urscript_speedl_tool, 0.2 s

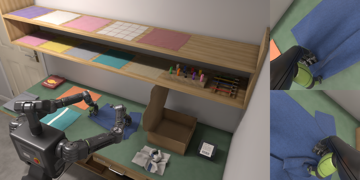R -94 1357 1402, -16 96 -22, 61 27 75, 38, tips 15 20 124, 21 74 126, 4 74 125, -13 74 122, -28 76 109. L -370 1357 1532, -21 94 -27, -60 -35 -72, 39, tips 15 -20 124, 21 -74 125, 4 -74 125, -12 -74 121, -28 -75 109. Base. Camera 1384, 0 58 82, 100 0 0

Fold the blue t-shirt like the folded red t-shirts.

speedl(in_tool([0.001, 0.001, -0.004, 0.00, 0.00, 0.00]), a=5) # right
rq_move(154) # right
set_thumb([0.000, 0.000, 0.000]) # right
set_index([0.000, 0.000, 0.000]) # right
set_middle([0.000, 0.000, 0.000]) # right
set_ring([0.000, 0.000, 0.000]) # right
set_little([0.000, 0.000, 0.000]) # right
speedl(in_tool([0.004, 0.000, -0.003, 0.00, 0.00, 0.00]), a=5) # left
rq_move(153) # left
set_thumb([0.000, 0.000, 0.000]) # left
set_index([0.000, 0.000, 0.000]) # left
set_middle([0.000, 0.000, 0.000]) # left
set_ring([0.000, 0.000, 0.000]) # left
set_little([0.000, 0.000, 0.000]) # left
set_base([0.000, 0.000, 0.00])
